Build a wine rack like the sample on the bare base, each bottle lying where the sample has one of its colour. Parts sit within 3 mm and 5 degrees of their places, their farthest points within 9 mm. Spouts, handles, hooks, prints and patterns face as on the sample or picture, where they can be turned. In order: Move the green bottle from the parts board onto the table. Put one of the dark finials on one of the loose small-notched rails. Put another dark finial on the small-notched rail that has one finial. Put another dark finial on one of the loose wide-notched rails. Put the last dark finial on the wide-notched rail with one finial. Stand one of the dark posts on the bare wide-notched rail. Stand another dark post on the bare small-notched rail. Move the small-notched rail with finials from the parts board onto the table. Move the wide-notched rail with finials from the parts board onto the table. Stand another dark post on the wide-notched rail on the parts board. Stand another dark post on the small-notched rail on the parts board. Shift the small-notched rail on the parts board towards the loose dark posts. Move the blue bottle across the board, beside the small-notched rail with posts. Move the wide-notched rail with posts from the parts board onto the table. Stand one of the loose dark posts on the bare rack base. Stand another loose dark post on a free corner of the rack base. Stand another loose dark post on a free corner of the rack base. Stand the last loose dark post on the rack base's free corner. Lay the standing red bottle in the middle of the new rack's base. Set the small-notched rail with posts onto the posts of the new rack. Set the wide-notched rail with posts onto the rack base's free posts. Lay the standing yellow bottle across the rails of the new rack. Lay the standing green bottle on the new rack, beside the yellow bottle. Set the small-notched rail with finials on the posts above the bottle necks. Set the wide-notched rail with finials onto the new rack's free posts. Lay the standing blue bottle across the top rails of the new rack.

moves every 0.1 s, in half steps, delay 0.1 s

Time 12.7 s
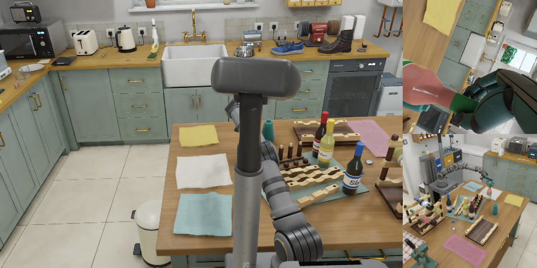C531 R548670573573550547445501584018t513524604i520556605m506553605e544644452

R502532497
hold
hold
hold
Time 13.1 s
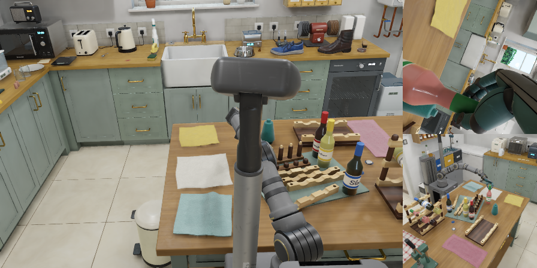C531 R548676573572550548445500583018t513524604i520556605m506553605e543644452

R501496498
hold
R504504498499496504500
R505510496498494509500
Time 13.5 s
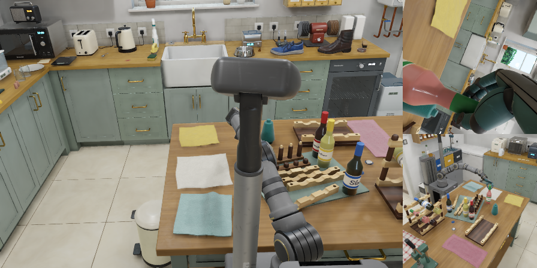C531 R548676573572550548445500583018t513524604i520556605m506553605e543644452

R505512496
R502508497
R501504498
hold
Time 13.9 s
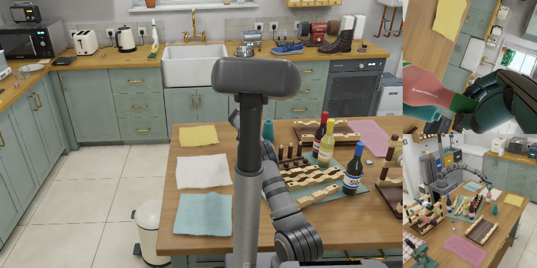C531 R549678573569553550443498582018t513524604i520556605m506553605e544643451

hold
R501502498t501510497i499494498m499496498
Rt501500500i501500500m500499500
Rt500499500i500501500m500501500
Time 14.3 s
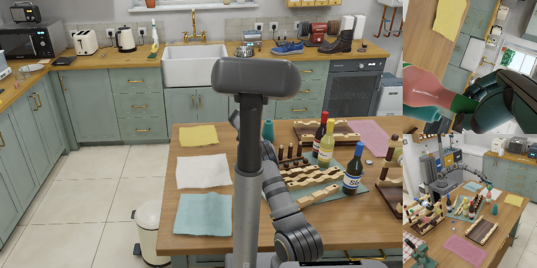C531 R549678572569553550443498582019t512523604i520556605m505553605e544643451

Rt500499500i500502500m501502500
Rt500499500i500502500m500503500
Rt501498500i500503500m500503500
Rt501492500i500508500m500509500
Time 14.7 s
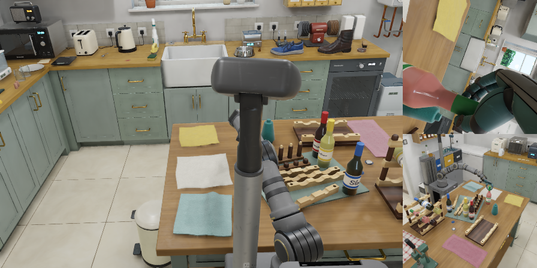C531 R549679572569553549443498582024t512521604i520558605m506556605e544643451

Rt501490500m500509500
Rt501491500
Rt500497500
Rt500501500
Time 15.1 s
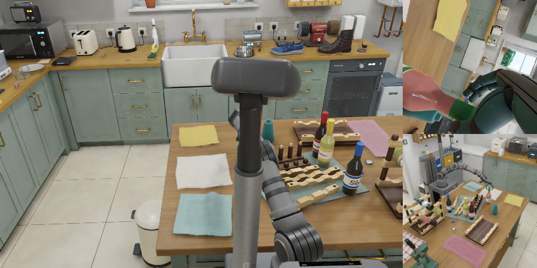C531 R549679572569553549443498582042t513511604i520565605m506565605e544643451

hold
R493492492
R474478481
R460456470499502504500t500501500i500499500m500498500
R455438467497504510500t500506500i499496500m499497500
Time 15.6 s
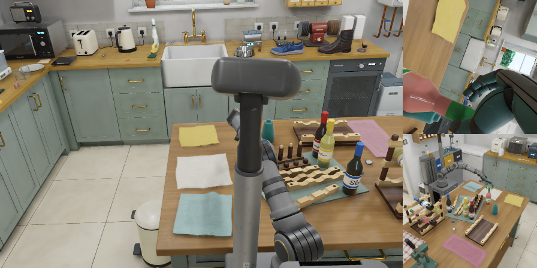C531 R545676570569553549443498582040t513513604i520566605m506565605e542641449

R476438468493508520500t500502500i500497500m500498500
R514456468490514527500t500504500m500498500
R546482464487516535500t501512498i500494499m500494499
R567506460486518537500t500503500i500498500m500499500
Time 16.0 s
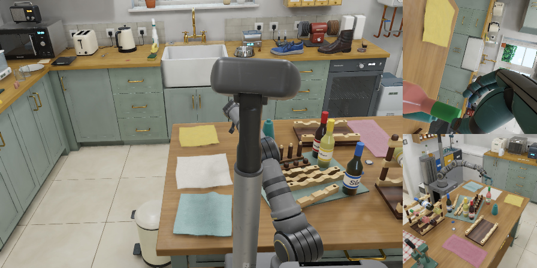C531 R543668565565563543448495585033t513517604i520563605m506563605e544637446

R574520457484518538500t499498500
R575530458484518538500t499495501i500502500m500502501
R571538460484518538500
R566546464487518538500
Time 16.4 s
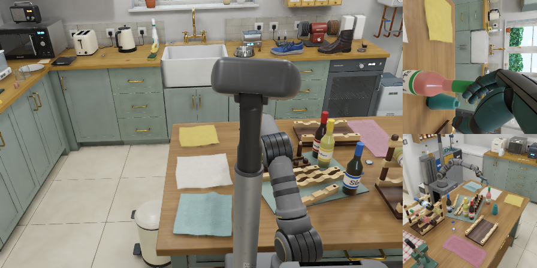C531 R555672557552580530459493591031t513518604i520561605m506562605e552630443

R561552468487518538500
R557558470486518537500
R556562471484518538500
R555564473484518538500
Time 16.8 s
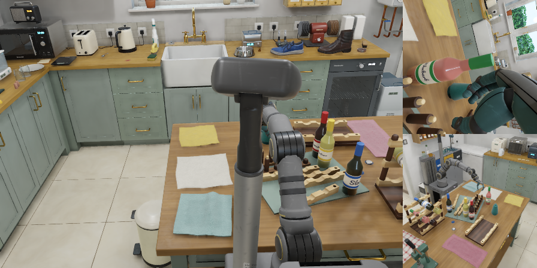C531 R565682551535592518471493595032t513517605i520561605m506562606e559628441

R552568473484520538500
R552570473486520537500
R547578477487518535500
R539584481489514532500
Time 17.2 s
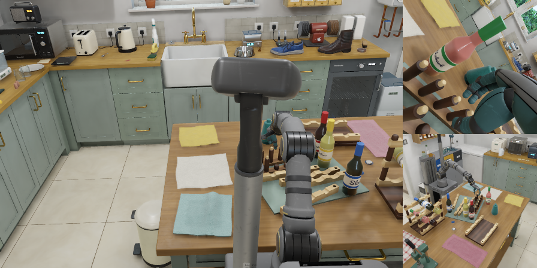C531 R575696546513599505485497599032t513517605i520561605m506562606e569629443

R527584487492510524500
R516576492494508515500
R507556498496504509500
hold
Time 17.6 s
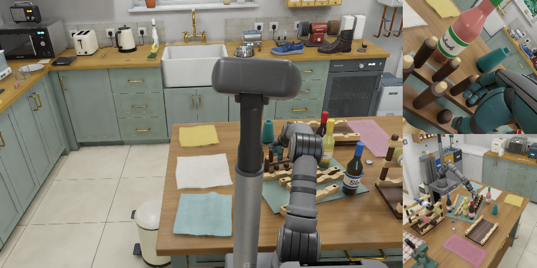C531 R578710544501600500490500600032t513517605i520561605m506562606e574633446

R500512500
hold
hold
hold
hold
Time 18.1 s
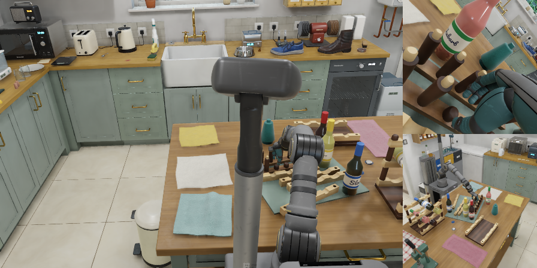C531 R578711544500600500490500600032t513517605i520561605m506562606e575634446

hold
R501498498
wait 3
R500516500
R498534499502502501500
R498546499
R501544498t500503500i500498500m500497500
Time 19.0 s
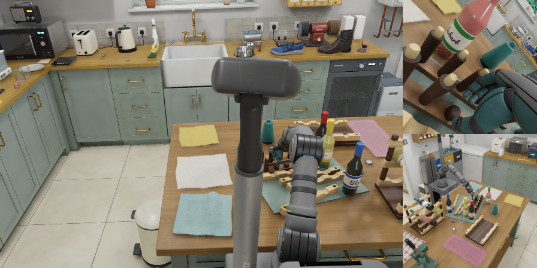C531 R578714544500600500490500600032t513517605i520561605m506562606e575635447

R501530498t500504499i500499500m500498499
R502514497t501510498i500496499m500495498
Rt500501500i500501500m500499500
R501500498t500504500i500498500m500497500
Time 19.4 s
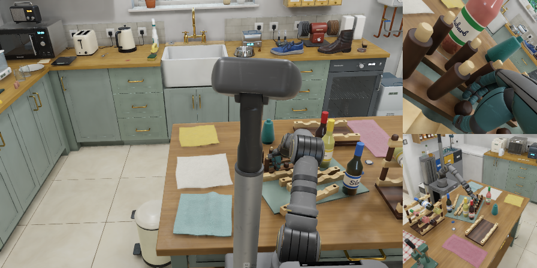C531 R577720543500600500491500600025t513522604i520560605m505559605e576636448

Rt499496501i500500501m500501501
Rt500502500i500499500m500499500
Rt500507498i499496499m500496499
Rt500504500i500495500m500495500
Rt500497501m500501501
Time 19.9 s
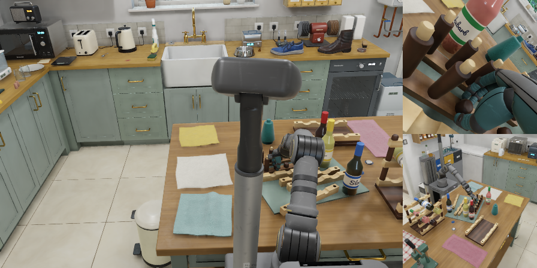C531 R578720543500600500491500600019t513525604i520557605m506557605e576636448

Rt500501500i500501500m500499500
Rt501509497i499500499m500497498
Rt501513496i499497498m500494497
Rt500508498i500497499m500496498
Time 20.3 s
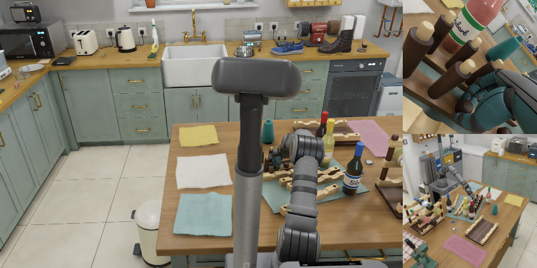C531 R578720543500600500491500600018t513526604i520556605m506556605e576636448

R500496500t500508498i500495499m499494498
R501476498
R506454495t500509498
R531448478
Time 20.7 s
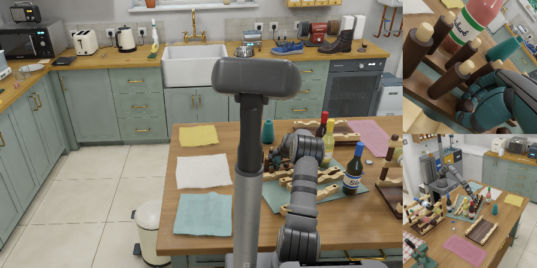C531 R578718543500600500491500600017t513526604i520555604m505555604e575635447

R558454458500498500500t500510497
R581468443t501511497i499496499m500494498
R594480433i499495499
R599488429500498500500t501511497m500493498
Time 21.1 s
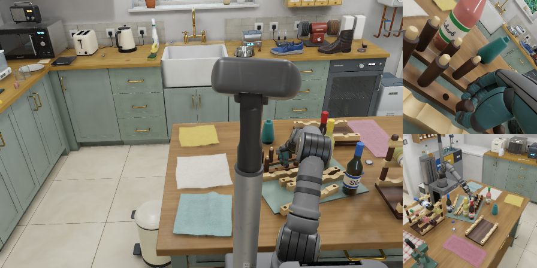C531 R588710536500600501490499600016t513526604i520555604m505555605e582630439

R600490427500496500500t501512497
R600490427t500512496
R600490427i499494499e532490456
R602490429498498499500t500513496e530492460
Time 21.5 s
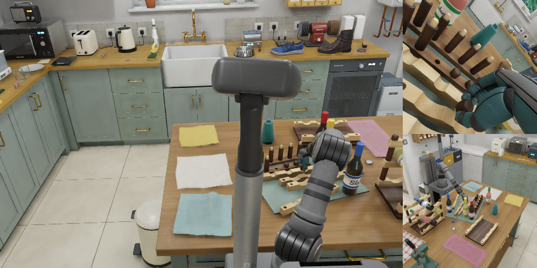C531 R606709524500600501489499599016t513526604i520555605m505555605e589627430

R599490429t501513496m500492497e530496462
R597492432500496500500i499494498e533500465
R588500438e531506471
R559516457
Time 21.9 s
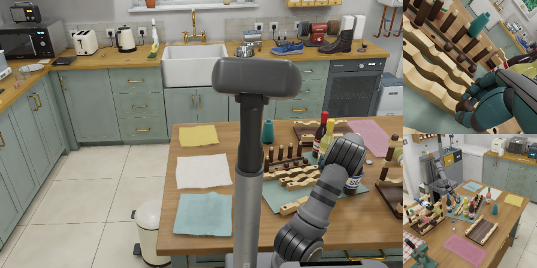C531 R623707511500600501487499599016t512526604i520555605m505555605e595627424

R531532478
R510528493497500500500
R503516500
R500504500
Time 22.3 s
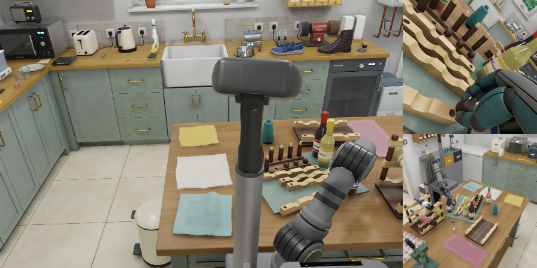C531 R629711507500600500486500599016t512526604i520555605m505555605e598628423

hold
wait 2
R499504502502500501500
R497508500503500502500
R498508499503500502500
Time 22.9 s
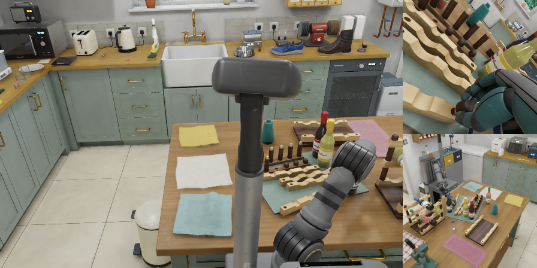C531 R629712507499600500486500599016t512526604i520555605m505555605e598629423

hold
R500506500
R502510501
R502510501
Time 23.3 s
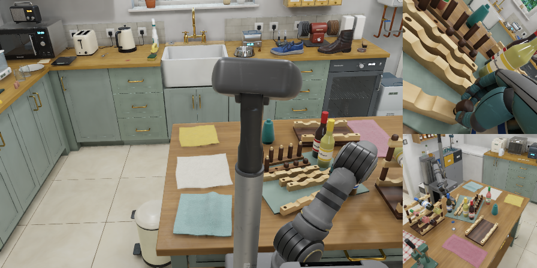C531 R629713507499600501486498599016t512526604i520555605m505555605e599629423

hold
hold
hold
hold
R499512502t501517494i499492497m500491496
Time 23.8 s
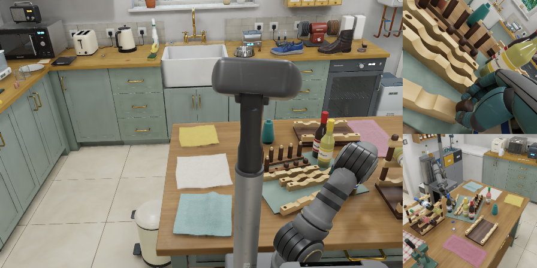C531 R629714507499600502486498599016t512526604i520555605m505555605e599630423

R499522502502500501500t502525489i499487496m500486494
R500528500t502527488
R500530500i498487496m500486494
R500522500t503527488m499485494
